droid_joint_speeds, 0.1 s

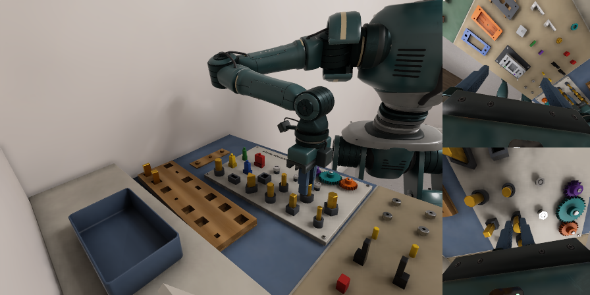R joints 72 72 -87 130 -103 83 -2, 329 -276 53, -1 0 -100, -87 49 0, 17. L joints 107 21 -90 74 -76 100 -126, 523 98 270, 0 0 -100, 0 -100 0, 110. Torso joints 410. Base. Camera 853 -295 420, -84 -31 -44, -30 95 -8

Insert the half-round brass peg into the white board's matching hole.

[0.00, 0.00, 0.00, 0.00, 0.00, 0.00, 0.00, 0.75, 0.00, 0.00, 0.00, 0.00, 0.00, 0.00, 0.00, 0.00, 0.000, 0.000, 0.000, 0.00]
